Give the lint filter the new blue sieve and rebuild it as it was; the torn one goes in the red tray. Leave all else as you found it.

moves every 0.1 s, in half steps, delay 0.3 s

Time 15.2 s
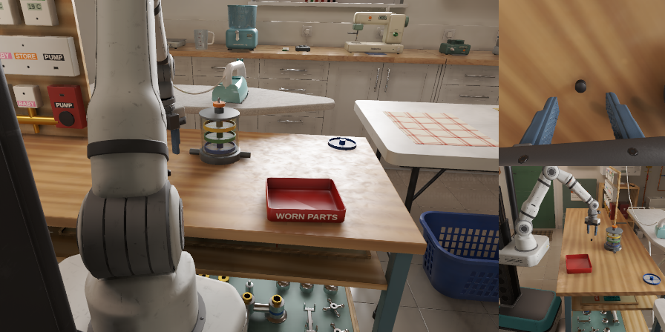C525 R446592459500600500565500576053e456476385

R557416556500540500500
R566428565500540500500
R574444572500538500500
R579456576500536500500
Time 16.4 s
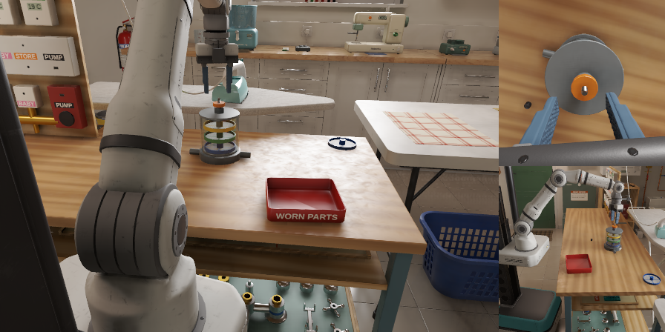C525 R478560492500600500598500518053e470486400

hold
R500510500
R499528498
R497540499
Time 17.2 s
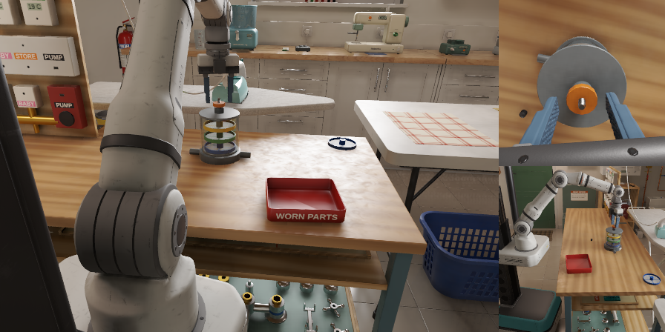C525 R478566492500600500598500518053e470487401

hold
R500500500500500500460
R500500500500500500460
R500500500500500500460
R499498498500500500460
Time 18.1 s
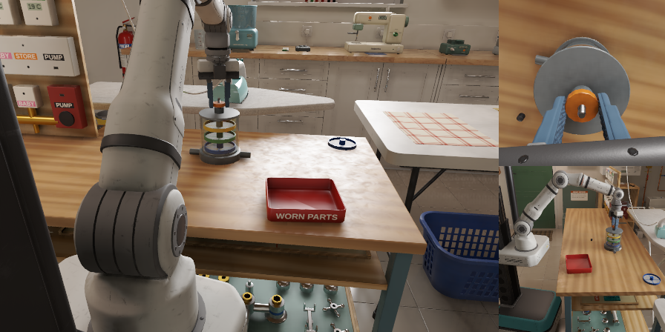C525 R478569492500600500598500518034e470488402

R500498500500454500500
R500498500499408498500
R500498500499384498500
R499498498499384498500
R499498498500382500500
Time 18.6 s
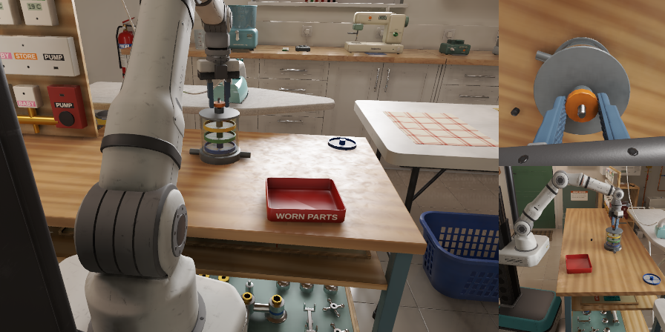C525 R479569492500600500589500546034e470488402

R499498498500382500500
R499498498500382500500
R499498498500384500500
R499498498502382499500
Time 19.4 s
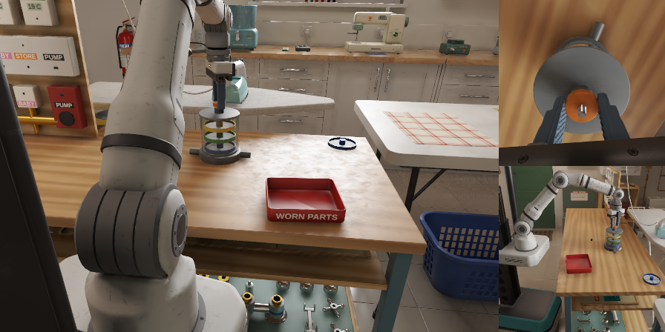C525 R479569492500600500448500585034e470488402

R499496498499382498500
R499496498499382498500
R499496498501382497500
R499496498501382497500
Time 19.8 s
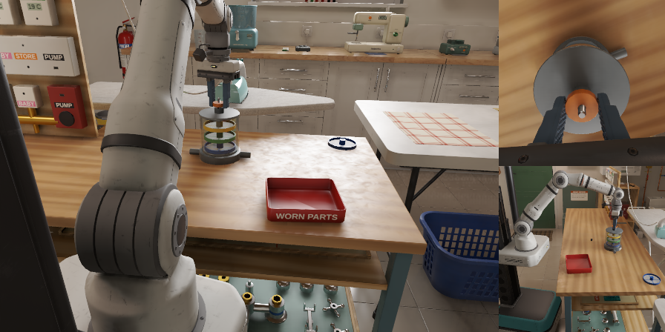C525 R478569492499600500402499520034e470488402

R499496498501382497500
R499496498501382497500
R499496498501382497500
R499496498501382497500
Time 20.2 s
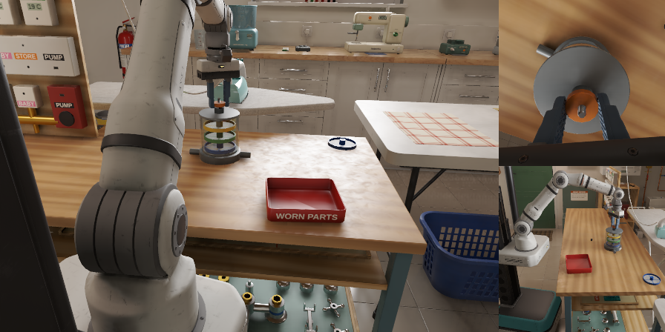C525 R478569492499600500413499451034e470488402

R499496498502384499500
R499496498502384499500
R499496498502382499500
R499496498502382499500
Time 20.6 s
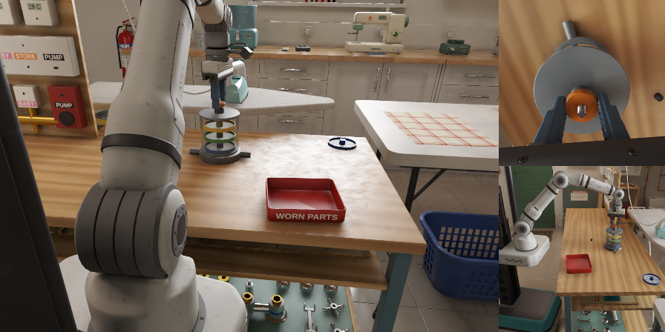C525 R478569492500600499487499401034e470488402

R499494498502382499500
R500494500502382499500
R500494500500390500500
R500494500500428500500
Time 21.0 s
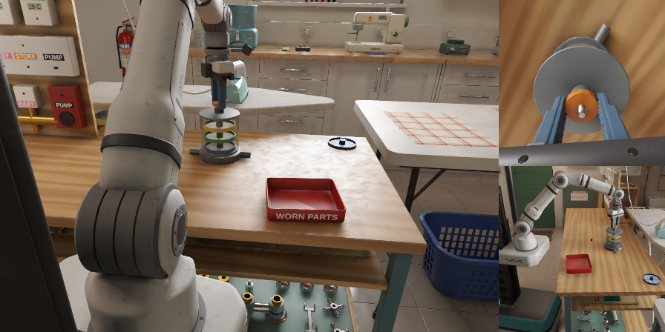C525 R478569492500600499563500423034e470488402

R500494500502470499500
hold
hold
R500494500500500500510
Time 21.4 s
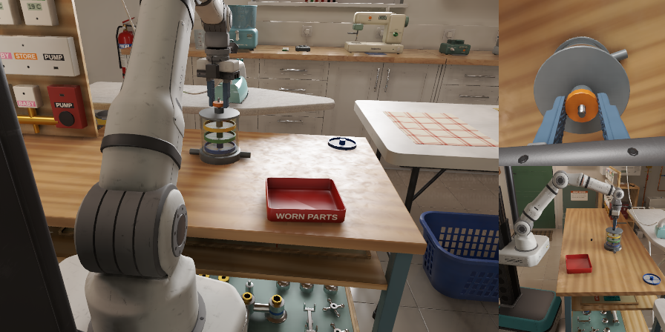C525 R478569492500600499593500464034e470488402

R500494500500500500508
hold
R499500498
R499502498500508500500
R499502498500546500500
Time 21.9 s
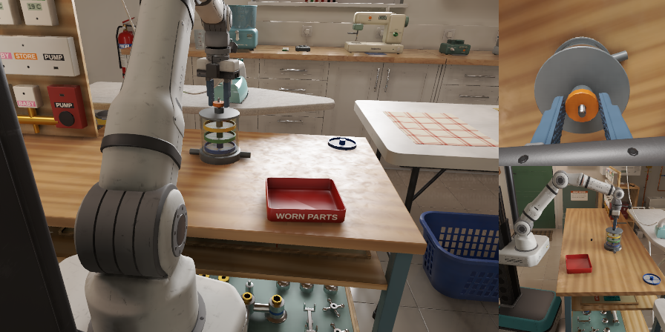C525 R478568492500600500594500465042e470488402

R500500500500588500500
R500502500500612500500
R500500500500616500500
R499500498501618502500
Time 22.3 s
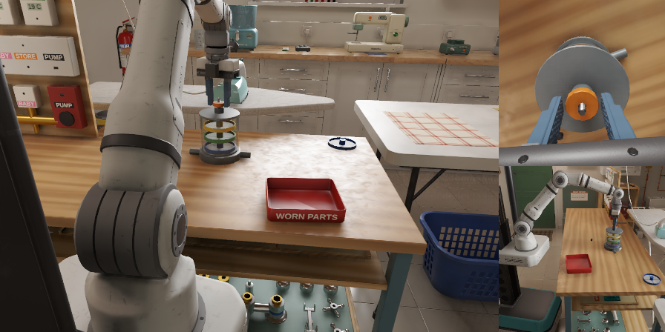C525 R478568492500600500589500454042e470487402

R500500500501618502500
R502500499500618500500
R500500500500618500500
R500500500500618500500
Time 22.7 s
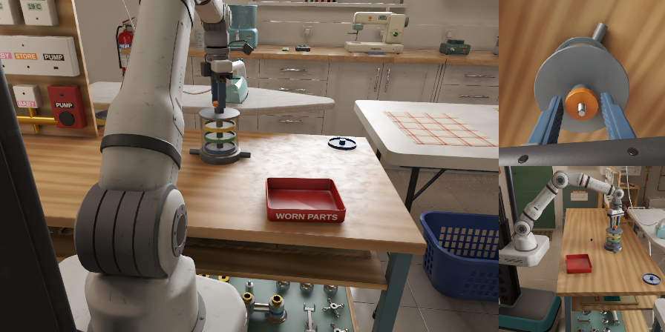C525 R478568492500600500530500405042e470487402

R500500500500618500500
R500500500500618500500
R500500500501618502500
R499498498501616502500
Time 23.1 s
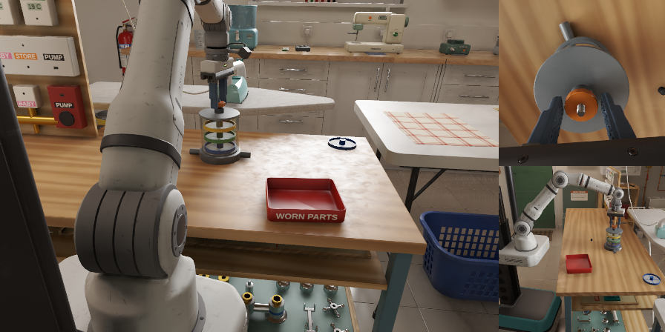C525 R478569492500600500450500413042e470487402

R502500499501616502500
R500500500500618500500
R500500500500618500500
R499500498501618502500
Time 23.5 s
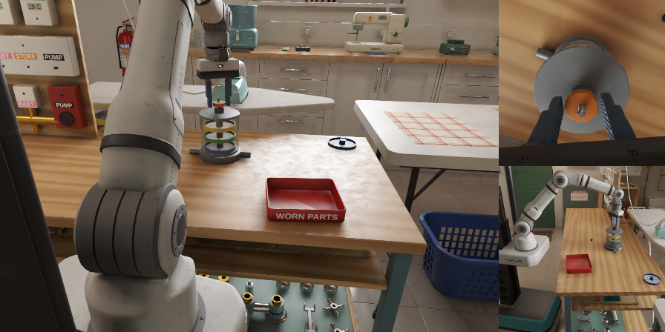C525 R478569492500600500403500478042e470487402

R499500498501618502500
R500500500501618502500
R500500500500618500500
R500500500500618500500
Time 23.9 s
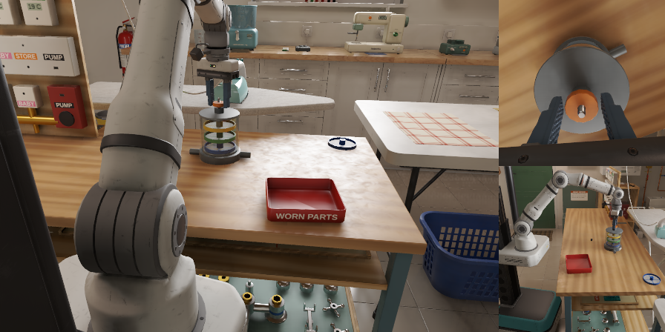C525 R478569492500600500423500564042e470487401

R500498500501618502500
R500500500501618502500
R500500500501618502500
R499500498500616500500
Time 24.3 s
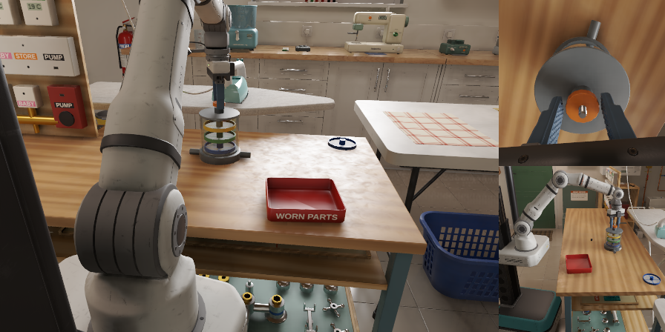C525 R478569492500600500495500600042e470487402

R500500500500616500500
R500500500500618500500
R500500500501610502500
R500500500501572502500
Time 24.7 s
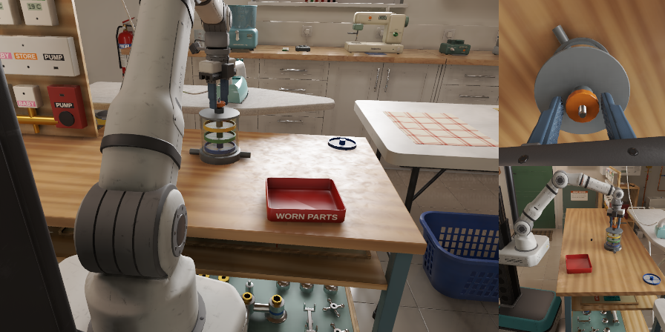C525 R478569492500600500570500572042e470487402

R500498500500530500500
hold
R499500498500500500460
R499500498500500500460
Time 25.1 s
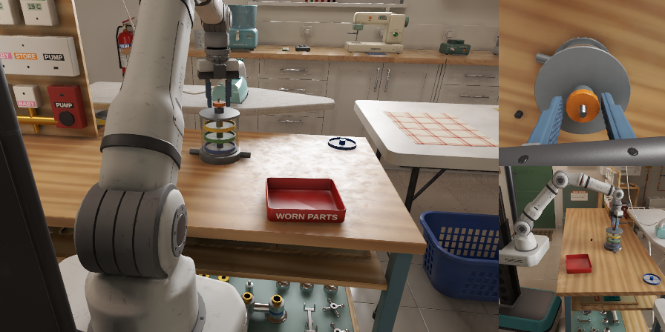C525 R478569492500600500599500517042e470488402

R500498500500500500460
R498498501500500500465
R498498501500492500500
R498498501500454500500
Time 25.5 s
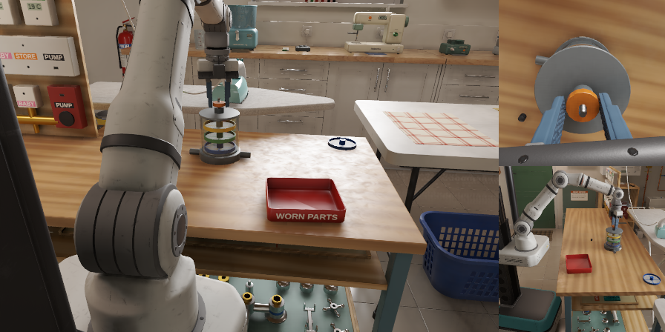C525 R479569492500600500599500516035e470488402

R498498501500412500500
R498498501500386500500
R497498499500380500500
R497498499500380500500
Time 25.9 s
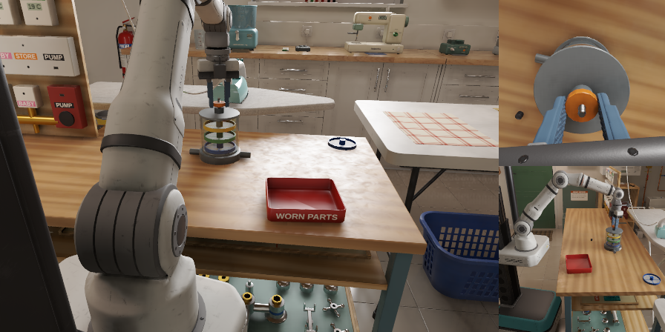C525 R479569492500600500594500535034e470488402

R497498499500380500500
R497498499500380500500
R497498499499380498500
R497498499499382498500
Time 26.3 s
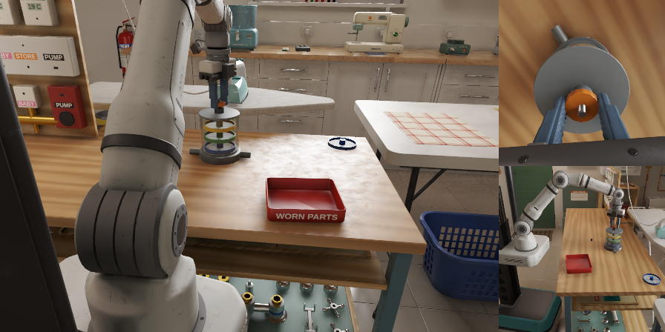C525 R479569492500600500548500588034e470487402

R497498499499382498500
R497498499500380500500
R496496497499380498500
R496496497499380498500
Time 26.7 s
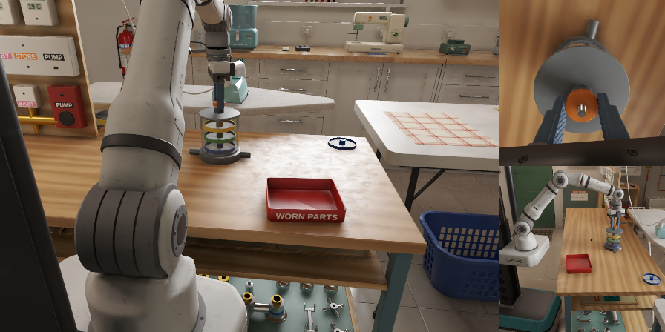C525 R479569492500600500468500595034e470488402

R498496496499380498500
R499496498499380498500
R499496498499380498500
R499496498501380497500
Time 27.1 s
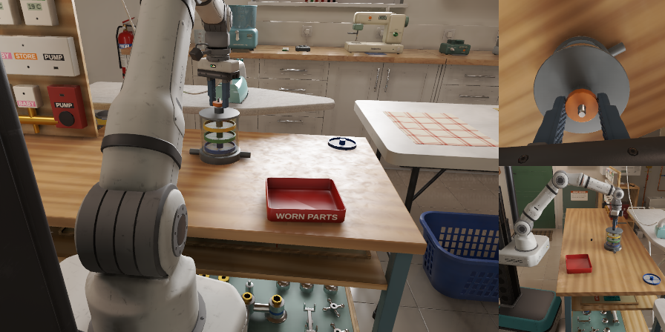C525 R478569492500600500409500541034e470487402

R499496498501382497500
R499496498501382497500
R499496498501380497500
R499496498501380497500
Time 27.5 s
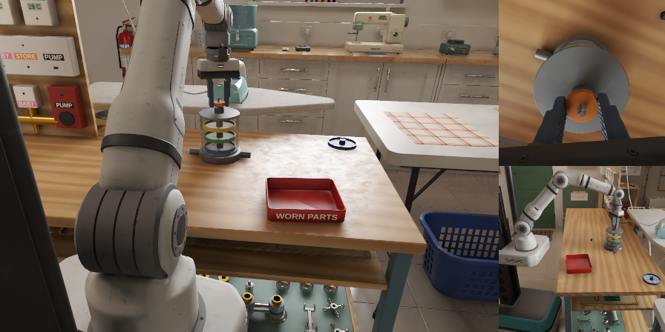C525 R478569492499600500408499461034e470488402

R499496498502380499500
R499496498502382499500
R499496498502382499500
R499494498502382499500
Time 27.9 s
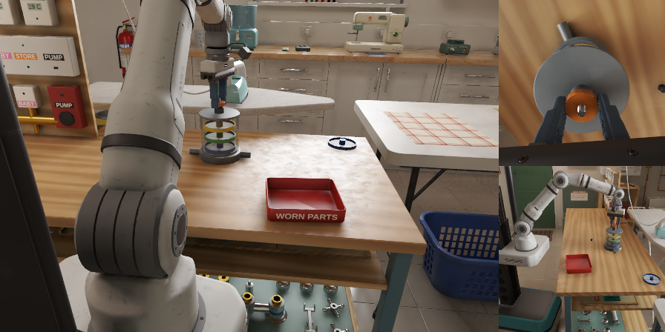C525 R478569492500600499466499406034e470488402

R500494500502382499500
R500494500502382499500
R500494500502390499500
R500494500502428499500
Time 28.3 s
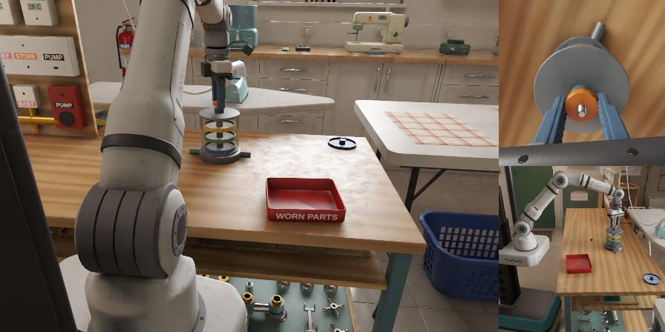C525 R478569492500600499546499411034e470488402

hold
hold
R500494500500500500500
hold
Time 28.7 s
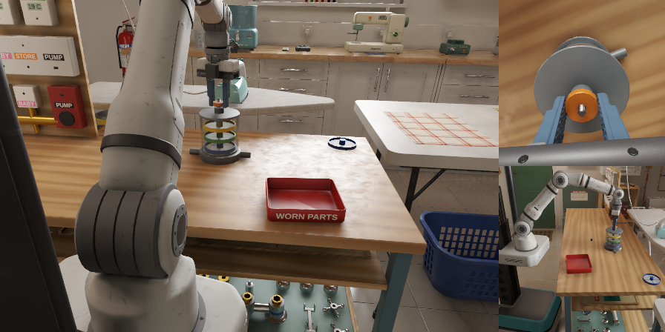C525 R478569492500600500593500463034e470487402

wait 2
R500494500502500499510
R500494500502500499508
hold
R499502498
R499504498498524501500
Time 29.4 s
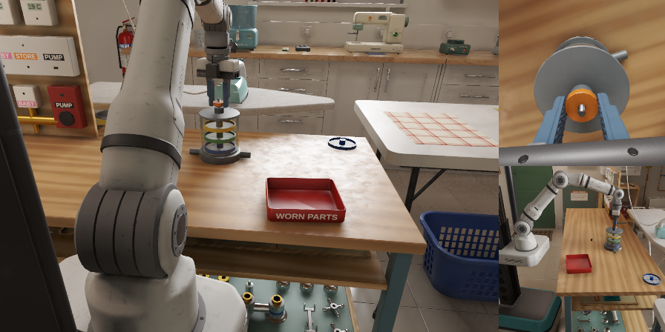C525 R478569492500600500594500465034e470487402

R499502498498568501500
R500500500501602502500
R500500500501616502500
R500498500500618500500
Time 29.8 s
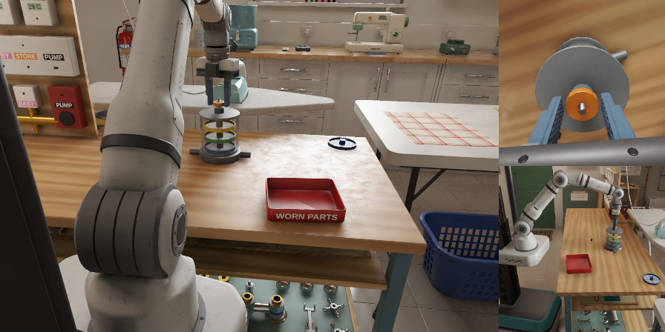C525 R478568492500600500592500460042e470487402

R500500500500618500500
R500500500500618500500
R501500497500618500500
R500500500500618500500
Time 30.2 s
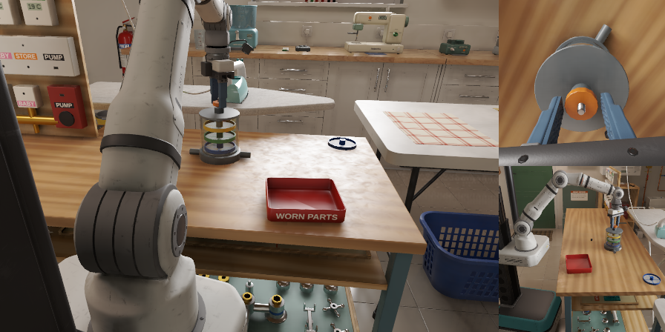C525 R478568492500600500530500405042e470487402

R500502500500618500500
R500500500501618502500
R500500500501618502500
R500498500501616502500
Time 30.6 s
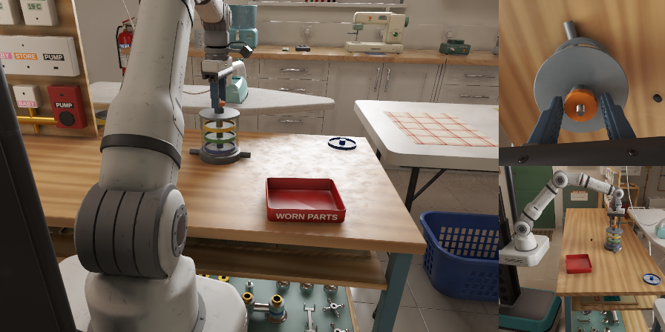C525 R478568492500600500459500409042e470487402

R500500500500616500500
R499500498500618500500
R499500498500618500500
R500500500501618502500
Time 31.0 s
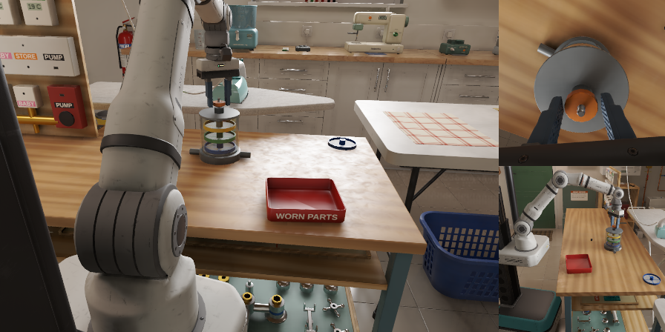C525 R478568492500600500403500477042e470487402

R500500500501618502500
R500500500501618502500
R500500500500618500500
R500498500500618500500
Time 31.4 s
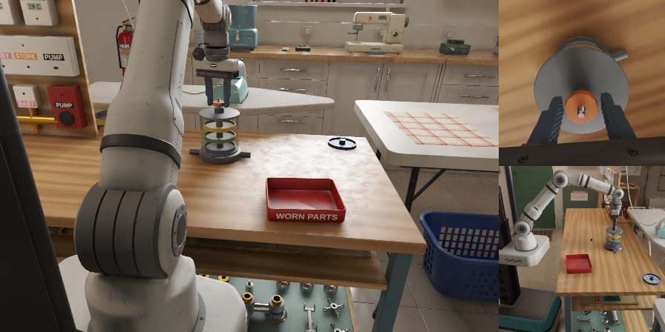C525 R478568492500600500417500556042e470487402

R500500500501618502500
R500500500501618502500
R502500499501618502500
R500500500500616500500
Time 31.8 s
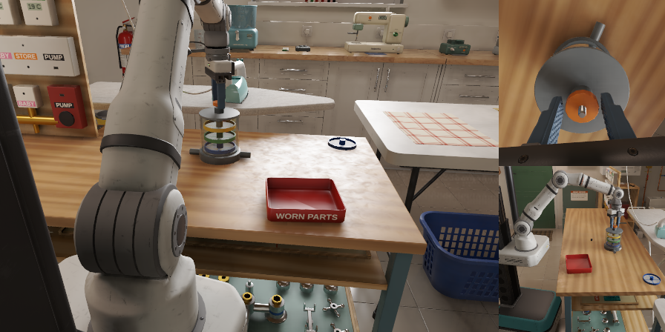C525 R478568492500600500475500597042e470487402

R500500500500616500500
R499500498500618500500
R500500500501618502500
R500498500501594502500
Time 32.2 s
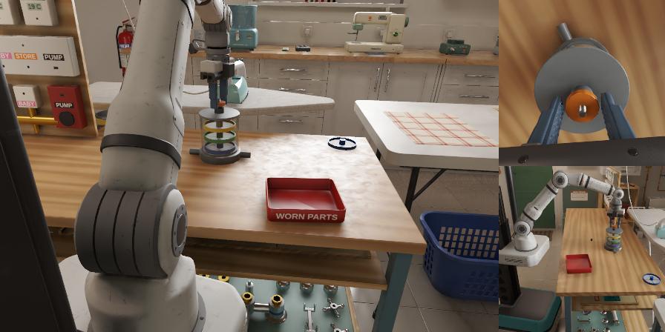C525 R478569492500600500554500584042e470487402

R500498500500550500500
hold
hold
R500500500500498500460
